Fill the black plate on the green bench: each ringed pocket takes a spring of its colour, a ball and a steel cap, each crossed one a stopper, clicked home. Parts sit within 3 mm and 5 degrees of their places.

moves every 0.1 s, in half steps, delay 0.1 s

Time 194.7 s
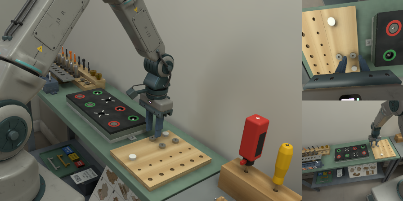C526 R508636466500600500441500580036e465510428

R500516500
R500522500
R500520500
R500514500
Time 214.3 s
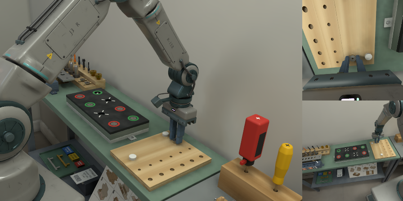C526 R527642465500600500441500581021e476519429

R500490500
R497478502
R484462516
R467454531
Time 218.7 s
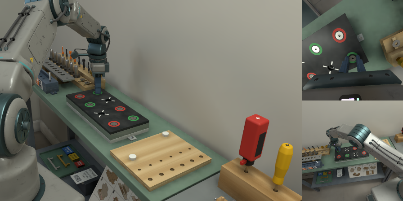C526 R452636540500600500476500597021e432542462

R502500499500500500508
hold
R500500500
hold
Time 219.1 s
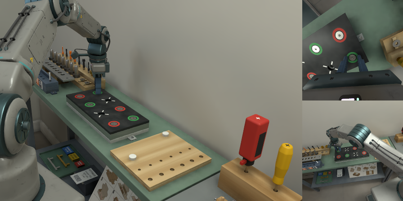C526 R452636540500600500476500597029e432542462

hold
hold
R501496497
R501492497500500500471
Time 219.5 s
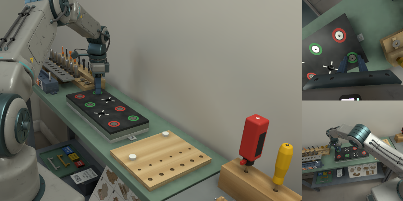C526 R452636540500600500476500597029e432542462

R500492500
hold
hold
hold
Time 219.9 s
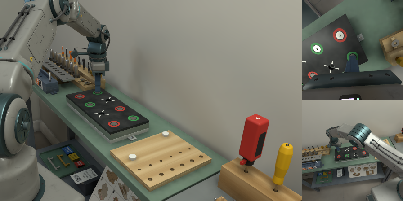C526 R452635540500600500476500597000e432541461

R502504499
R500510500
R500516500
R500516500
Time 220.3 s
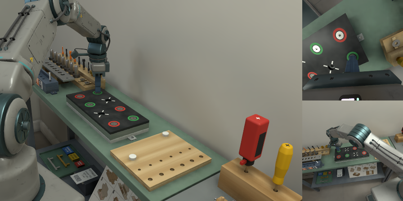C526 R452636540500600500476500597000e432542462

R500522500
R500526500
hold
hold
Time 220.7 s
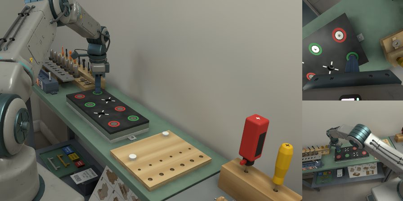C526 R452636540500600500476500597000e432542462

hold
R499516498
R501504497
R503488493
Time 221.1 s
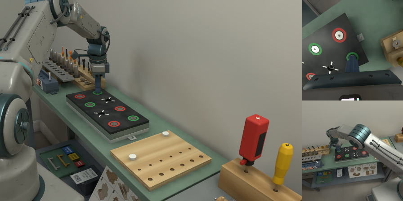C526 R452636540500600500476500597000e432542462

R506472482500498500500
R516466457500496500500
R529476431500492500536
R538488412500490500500
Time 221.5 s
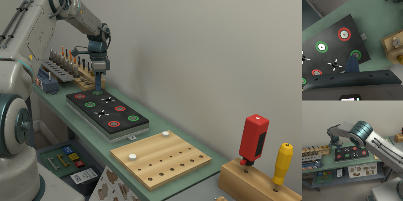C526 R454631534500600500473500596000e433531456

R540496404500490500500
R541500401500490500500
R541500401500488500500
R542500400498488501500
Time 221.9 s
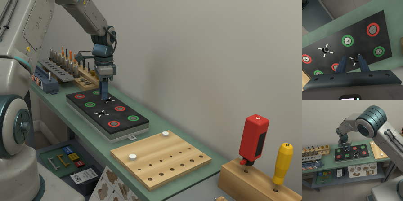C526 R463630513500600501466500594036e437517445

R542500400498490501500
R542502403498490501500
R541500401500490500500
R541500401500488500500
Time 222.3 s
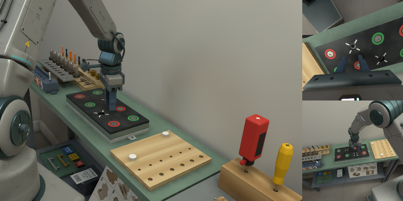C526 R472630492500600500458500591036e443508434

R541500401500488500500
R542500403497490499500
R542500403497490499500
R541500401500490500500
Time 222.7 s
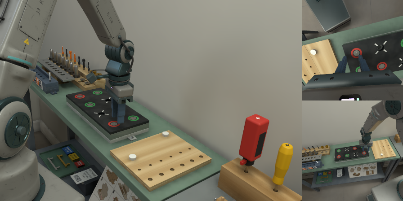C526 R481630470500600500450500587036e449501424

R541502401500490500500
R539504406500490500500
R537506415500490500500
R529512431498492501500
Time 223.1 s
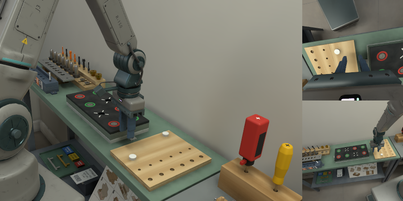C526 R489631449500600501444499583036e455498414

R519518451497494499500
R511522475
R504520488
R502514496500500500500
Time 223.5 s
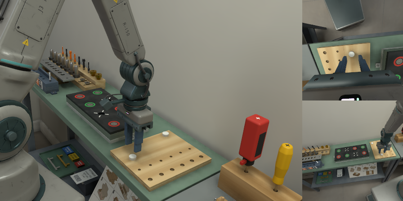C526 R493635440500600500441500580036e459499413

R500508500
R500504500
hold
hold
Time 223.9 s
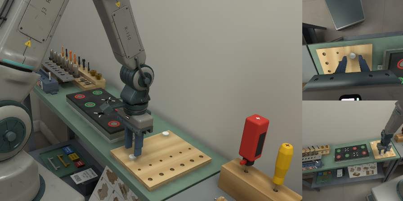C526 R493636439500600500441500580036e460499414

R500508500
R500516500
R500522500
R500520500
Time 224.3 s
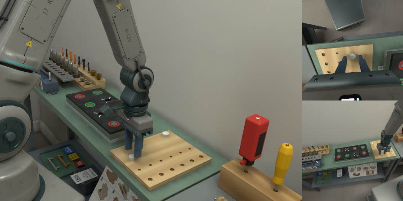C526 R493639440500600500441500580036e462501415

R500514500
R501508502
hold
R500502500
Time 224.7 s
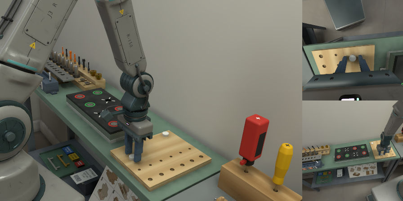C526 R493642440500600500441500580036e464502417

R499500498500500500476
hold
hold
hold
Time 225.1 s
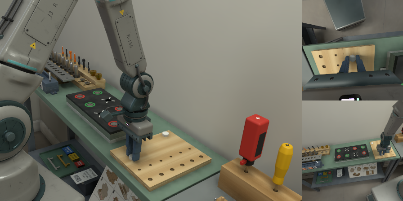C526 R493642439500600500441500580020e464502417

hold
hold
R501490502
R498476504
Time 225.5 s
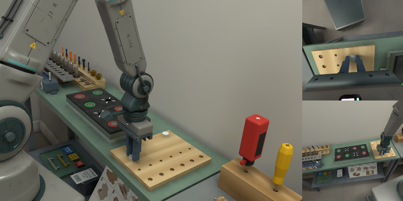C526 R493641439500600500441500580020e463502416

R490462518
R479456536
R466456560
R457464575
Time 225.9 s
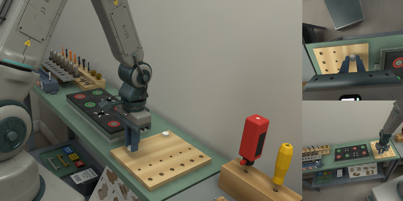C526 R490633445500600500441500581020e455498415

R452478583
R451492586e464512538
R452500587
R452500587
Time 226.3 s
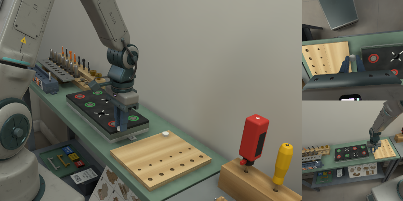C526 R480629463500600499441500580020e447500422

R451500586
R452500583
R454500582
R457502575
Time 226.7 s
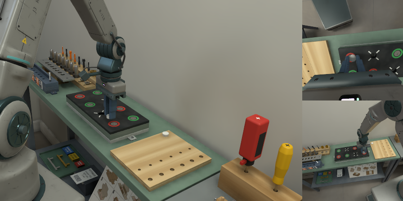C526 R469629482500600499441500580020e441505431

R466506560
R476508542
R488510523
R495510510
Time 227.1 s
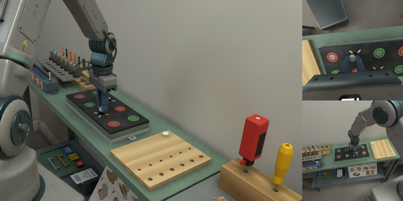C526 R463631494500600500441500580020e439509437

hold
R500502500
hold
hold
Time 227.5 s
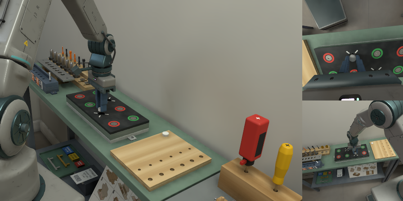C526 R462632495500600500441500580020e439510437

hold
hold
hold
R502506499500504500500
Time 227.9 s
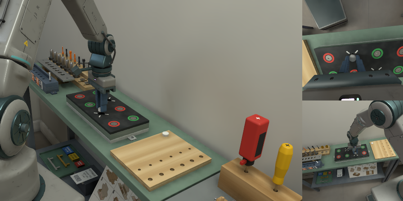C526 R462632495500600500441500580020e439510437

R502510499500510500500
R500512500500516500500
R500512500500522500500
R500510500500528500500
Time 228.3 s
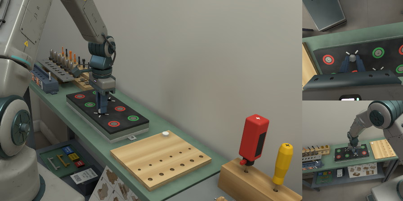C526 R462634495500600500448500586020e438511439

R500506500500532500500
R499504498500534500500
R499504498500532500500
R500502500500520500500
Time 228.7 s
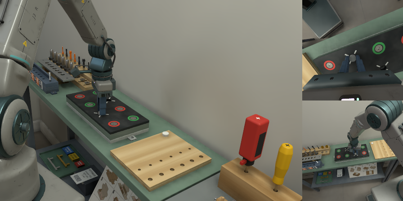C526 R462635494500600500470500595020e436512440

hold
R500500500
hold
R500500500500500500510
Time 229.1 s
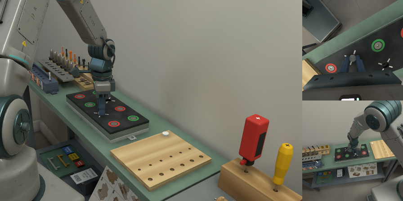C526 R462636495500600500476500597020e436512440

R500500500500500500509
hold
hold
hold
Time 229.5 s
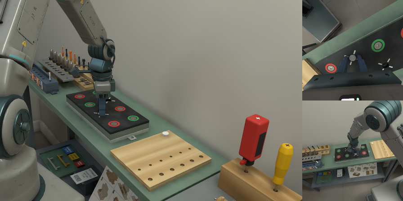C526 R462636495500600500476500597029e436512440

hold
R502496499
R502492499500500500471
R500492500
